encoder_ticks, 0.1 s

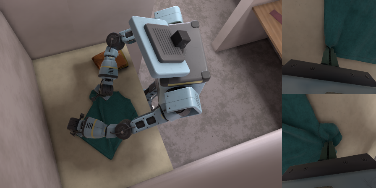R joints 74 3 -103 77 50 -84 -144, 440 -7 28, 28 -23 -93, 70 -61 36, 3. L joints 67 16 -61 38 57 -76 -112, 582 249 14, 0 0 -100, -76 65 0, 3. Torso joints 511. Base. Camera 381 623 1670, -13 -35 -93, -99 10 11
2893,2080,877,2929,2611,1096,408,3,2807,2228,1349,2479,2692,1181,773,3,511,0,0,2048

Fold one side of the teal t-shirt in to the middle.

2894,2080,877,2929,2611,1095,408,0,2817,2216,1350,2444,2694,1186,755,1,511,0,0,2048
